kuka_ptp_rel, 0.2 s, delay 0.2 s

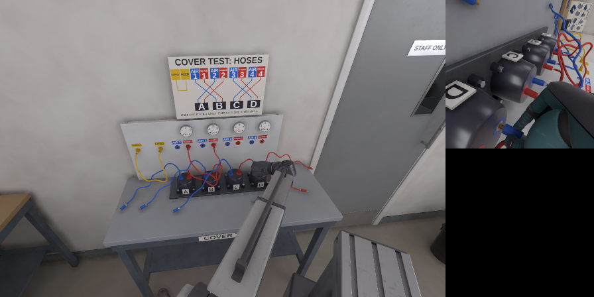R joints 92 81 194 62 -71 -168, 190 -753 960, 41 -77 -50, 83 54 -15, 0, tips 19 38 121, 16 60 122, 7 33 70, -8 29 64, -17 29 65. Torso joints 699. Base. Head -64 35. Camera -10 90 1696, 35 -74 -58, -90 -43 0

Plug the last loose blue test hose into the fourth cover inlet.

PTP_REL {A1 0.01, A2 -0.07, A3 0.2, A4 0.02, A5 0.03, A6 -0.07}
